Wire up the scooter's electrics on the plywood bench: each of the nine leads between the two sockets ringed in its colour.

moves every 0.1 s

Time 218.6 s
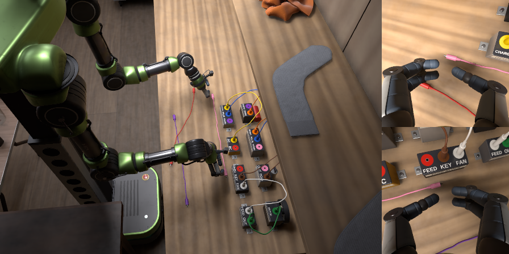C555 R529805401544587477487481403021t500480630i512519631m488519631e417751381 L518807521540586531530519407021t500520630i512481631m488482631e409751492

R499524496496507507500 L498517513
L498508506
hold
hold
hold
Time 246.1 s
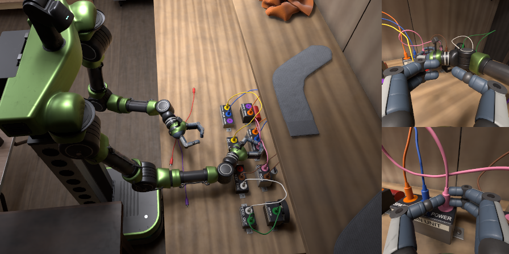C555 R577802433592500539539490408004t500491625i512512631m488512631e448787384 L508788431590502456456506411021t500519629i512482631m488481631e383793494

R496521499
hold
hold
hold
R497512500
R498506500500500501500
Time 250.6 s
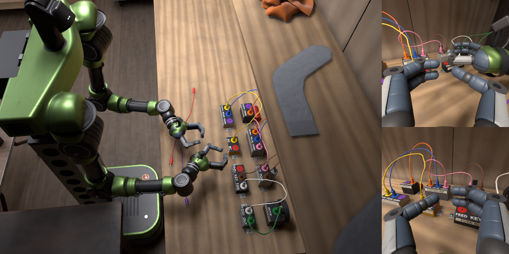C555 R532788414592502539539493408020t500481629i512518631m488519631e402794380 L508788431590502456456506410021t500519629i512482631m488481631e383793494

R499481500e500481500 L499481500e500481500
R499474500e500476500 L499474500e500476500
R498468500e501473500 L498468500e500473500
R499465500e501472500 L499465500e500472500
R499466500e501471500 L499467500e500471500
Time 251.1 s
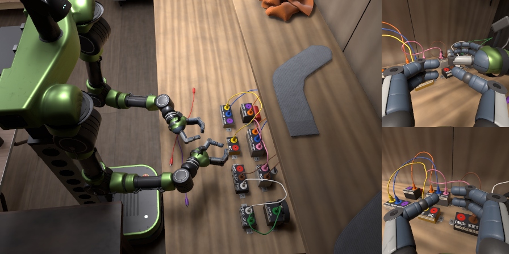C555 R532777414592502539539493408020t500481629i512518631m488519631e402786380 L508777431590502456456506410021t500519629i512482631m488481631e383784494

R499468500e501471500 L499469500e500471500
R499470500e500471500 L499470500e500471500
R499472500e500471500 L499472500e500471500
R499471500e500471500 L499471500e500471500
R499470500e500471500 L499471500e500471500
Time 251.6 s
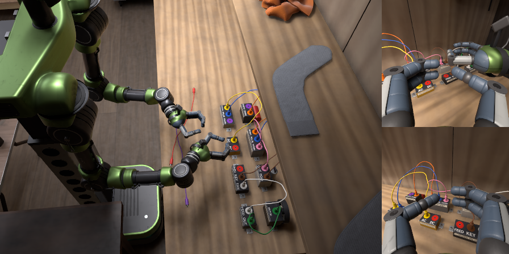C555 R533766414592502539539493408020t500481629i512518631m488519631e403774380 L508766431590502456456506411021t500519629i512482631m488481631e383773494

R498469500e500471500 L498470500e500471500
R498471500e500471500 L498471500e500471500
R498471500e500471500 L498471500e500471500
R499472500e500471500 L499471500e500471500
R499470500e501471500 L499470500e500471500
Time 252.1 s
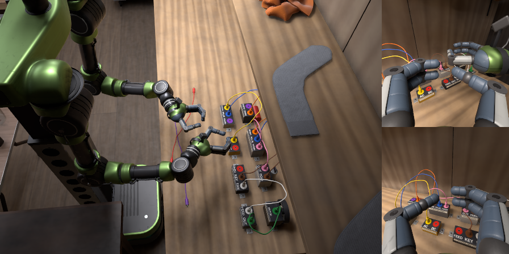C555 R532755413592502539539493408020t500481629i512518631m488519631e402763380 L508754431590502456456506411021t500519629i512482631m488481631e383762494

R499470500e501471500 L499470500e500471500
R499471500e500471500 L499471500e500471500
R499471500e500471500 L499471500e500471500
R498471500e500471500 L499472500e500471500
R498474500e500471500 L498474500e499471500
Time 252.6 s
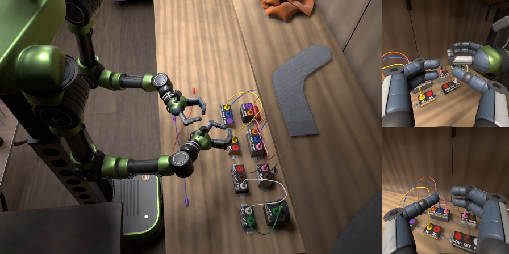C555 R532743413592502539539493408020t500481629i512518631m488519631e403752380 L508743431590502456456506411021t500519629i512482631m488481631e383750494

R498479500e499474500 L498480500e499474500
R499487500e500482500 L498487500e499482500
hold
hold
hold
hold
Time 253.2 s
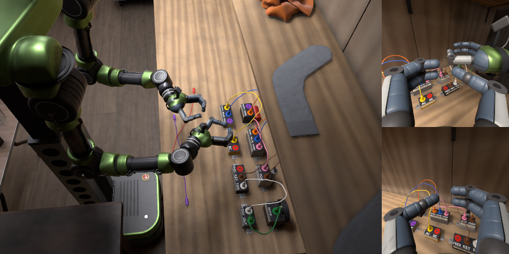C555 R533740413592502539539493408020t500481629i512518631m488519631e402745380 L508739431590502456456506411021t500519629i512482631m488481631e383744494

R495502501498498502500 L498503507504500499500
R489508501496495504500 L497509515509500497500
R480519501491491508500 L495520530518501495500
R472529501486487511500 L494529544526502494500
R465537502482484514500 L493538556533503494500
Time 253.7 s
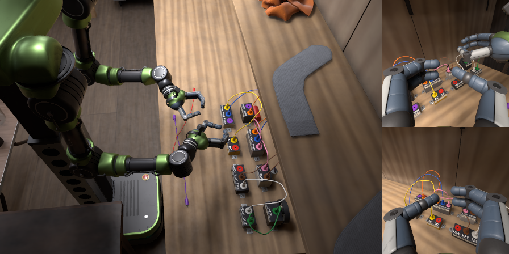C555 R527746414587514547549488414020t500481629i512518631m488519631e401745380 L507746440589506456456526414021t500519629i512482631m488481631e380743493

R462542503479482516500 L492544563537504495500
R459545503477482517500 L491547567540505497500
R458547503476482517500 L491549569541505500500
R457548503474483517500 L491549571541506504500
R456549504473483517500 L491550572540507507500
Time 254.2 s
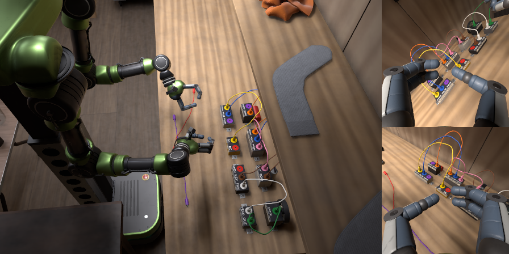C555 R510765416568548556571477434020t500481629i512518631m488519631e400745381 L504765466586527457451566443021t500519629i512482631m488481631e379743487

R456549505471484517500 L491550573539507511500
R456549505470485516500 L491550574538507515500
R455550506469486515500 L491550574537507518500
R455550506469487514500 L492550574535507521500
R455550506468488512500 L492549573533506524500
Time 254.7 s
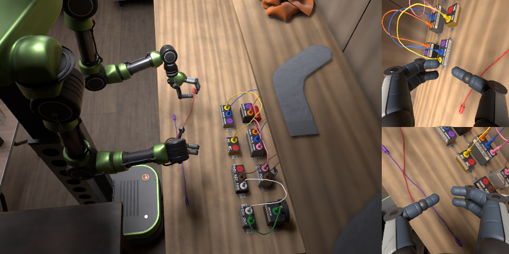C555 R493786418544580541587472459020t500481629i512518631m488519631e398745378 L501785495573561470433573484021t500519629i512482631m488481631e389745486

R455549506467489510500 L493548571530505526500
R456548506467490508500 L494547569527504528500
R458547506468491507500 L494545567524503529500
R460544506470492505500 L495543563521502529500
R464540505473493503500 L495539557518501527500
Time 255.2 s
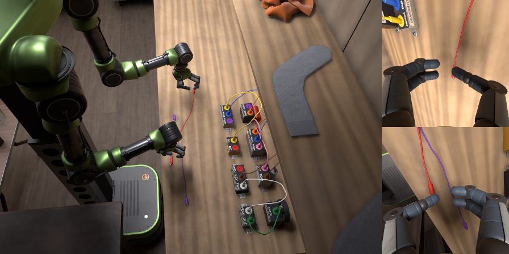C555 R476805420532594508594470484020t500481629i512518631m488519631e398744374 L498805521544589492411545509021t500519629i512482631m488481631e407745492

R471532504478495501500 L497530545514500522500
R479523503484496500500 L497521533510499516500
R487513501491498500500 L498512519506499510500
hold
hold
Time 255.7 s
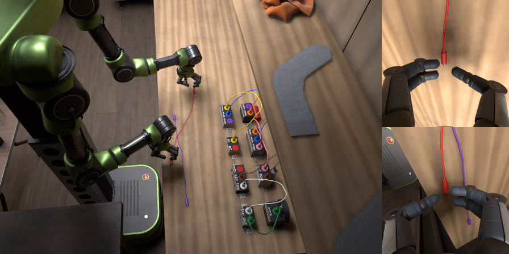C555 R470812420531595492595468493020t500481629i512518631m488519631e400745372 L497812532527596502404527512021t500519629i512482631m488481631e419743497

R498500500
hold
hold
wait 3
L500499498
hold
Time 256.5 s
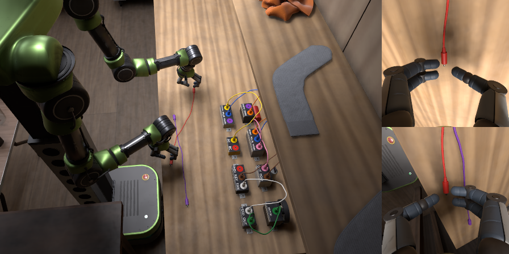C555 R470812421531595492595468493020t500481629i512518631m488519631e400745372 L497812532527596502404526512021t500519629i512482631m488481631e419743497

hold
hold
L499499500
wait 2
R503506500501501506500 L503506497500497506500
R506513500501501512500 L506513495501494512500
R509518500502502516500 L509518494501492516500
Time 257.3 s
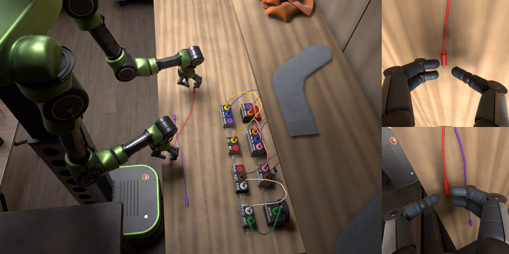C555 R470814421527596492596473492020t500481629i512518631m488519631e403745374 L498814532522597503403522510021t500519629i512482631m488481631e423742498

R509520500502502516500 L509520494501492516500
R507520500501502514500 L507519495501493514500
R503518500501501511500 L503518496500495511500
R500515500500501507500 L500514498500497507500
R499511499 L498510499500498504500
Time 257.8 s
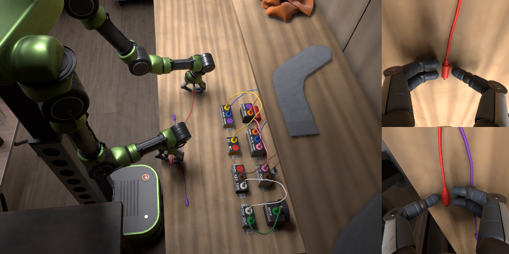C555 R473822421509599494599491490020t500481629i512518631m488519631e412745380 L500822530504600505400504501021t500519629i512482631m488481631e438737502

R499507499500500502500 L498506499
Rt500498501 L499504499
Rt500497503
Rt500501503i500495500m500495500 Lt500498502i500504500m500504500
Lt500497502i500505500m500505500
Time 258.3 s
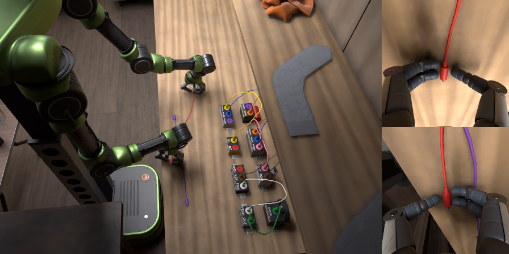C555 R472822421506600494599493490019t500482627i512518631m488519631e413745381 L500823530502600505400502500019t500518628i512482630m488481631e440735502

Rt500502502i500495499m500494499 Lm500505500
Rt500502502i500494500m500494500 Lt500497501i500505500m500505500
Rt500502502i500495500m500495500 Lt500497501i500505500m500505500
Rt500498502i500500499m500499500 Lt500502501i500505500m500501500
Rt500503499i500497498m500497497 Lt500499500i500501499m500502498
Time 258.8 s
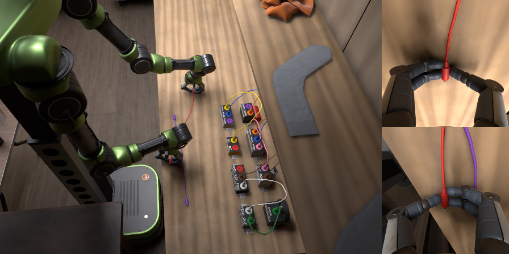C555 R472822421506600494599493490009t500485628i512511631m488512632e413745381 L500822530502600505400502500009t500515628i512489631m488488631e440735502

Rt500508496i500494496m500493495 Lt500494497i500504497m500505496
Rt500511494i500491495m500491494 Lt500488494i500507496m500509495
Lt500488494i500508496
Rt500509496i500491496 Li500508496m500509496
Rm500491496
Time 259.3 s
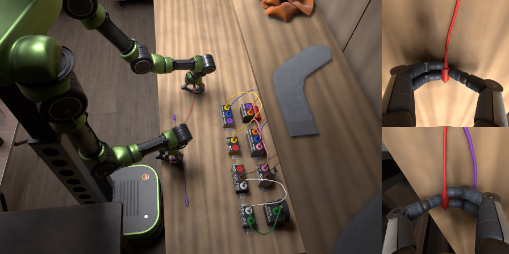C555 R472823421507600494599493490006t500487626i512511629m488511629e413745381 L500823530502600505400502500006t500512627i512489629m488489630e440736502

hold
hold
R499500500500500498500t500515491i500486493m500486492 L500499499500500498500t500484489i500513493m500514492
R499497500500500496500t500521484i500481488m500481487 L499497499500500497500t500478482i500519488m500520487
R498492501499500493500t500522483i500481487m500480487 L498491498500501493500
R497486501499500491500i500480487m500480486 L498485496500501490500t500478482i500520487m500521487
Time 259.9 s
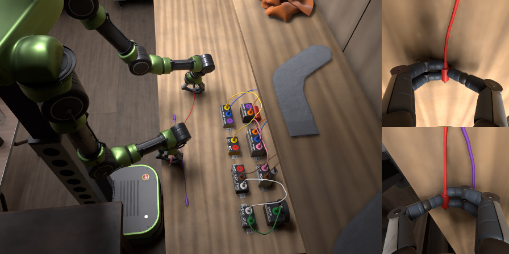C555 R473822421511599493599489490005t500489625i512510629m488511630e412745380 L500822530506600505400506501004t500511625i512489629m488489630e437737502

R495482499501501491500t500519486i500482488m500482488 L502481490498502487500m500521486
R494480496503503492500t500516490i500484491m500484491 L510479480495503484500
R495479492507505495500t500515491i500485492m500485492 L525479466490505481500
R496480488510507498500i500485491m500485491 L539480453486506478500
R496480484512508500500 L549480444483506476500
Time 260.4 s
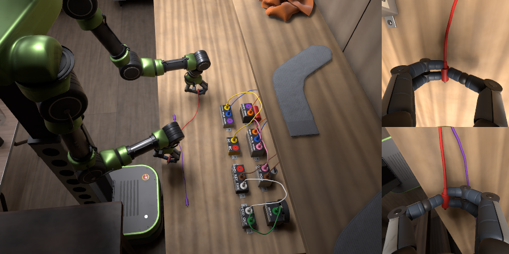C555 R471814419518598499597482483005t500488626i512510630m488511630e404745376 L509814519529595494404529504004t500511625i512489629m488489630e428741498

R495480483513509500500 L553481439481506476500
R494479483514510500500 L555480437480505476500
R494479483514510499500 L556480436480504476500
R494478484515510498500 L557480435479502476500
R494478484514509498500 L557481435479500476500
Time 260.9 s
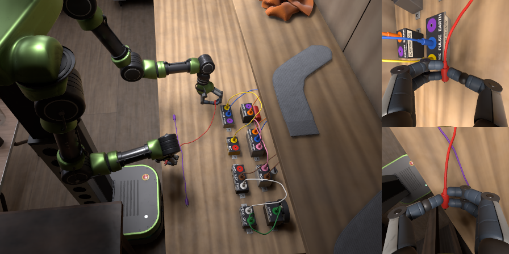C555 R469806413520597516594486468005t500488626i512510630m488511630e393744374 L531807494556577469418558497004t500511625i512489629m488489630e430740496

R494478484514510497500 L557481435478498477500
R495477485514510496500 L556481435478497478500
R497476486515510495500 L551480434478495479500
R501473487515510494500 L544478434477494480500
R511468489516511492500 L529472431474492480500
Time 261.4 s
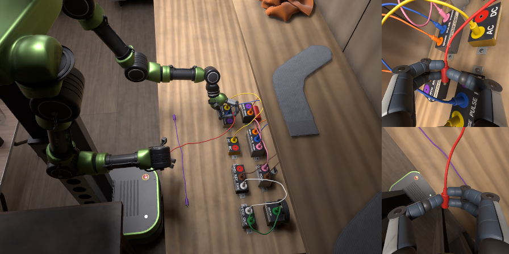C555 R468797408529591531588488453005t500488626i512510630m488511630e383741378 L551798468576547454438574473003t500510624i512491630m488489630e436738493

R523463491516512491500 L508470432471489481500
R532458493517512490500 L488465433468487483500
R538455494518512489500 L475461434465486486500
R540452494518512488500 L468459435463485490500
R541451494518512487500 L466458435462485494500
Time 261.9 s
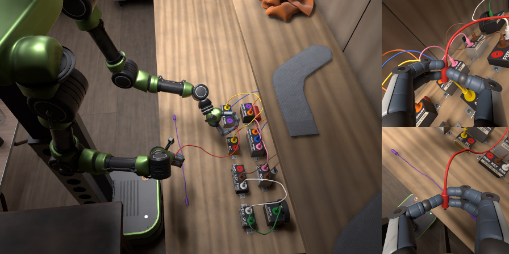C555 R482780406546576545577490437005t500488626i512510630m488511630e384742383 L547783441590510457461563433003t500510624i512491630m488489630e424742487

R542451493517512487500 L466458435462485499500
R541451492517512487500 L467459435462485503500
R539452492516511488500 L468460437463486508500
R535455492515510488500 L469463442466487510500
R528464493512507490500 L475470453472490510500
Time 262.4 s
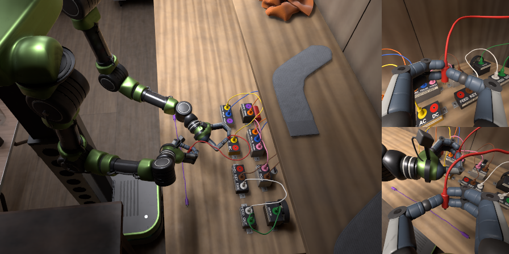C555 R498761403564557551565493425005t500488626i512510630m488511630e392743385 L536768417597500474475521406003t500510624i512491630m488489630e411745485

R519473495509505492500 L481478466480494508500
R511484497 L488486480488497505500
hold
R502497500501501499500
hold
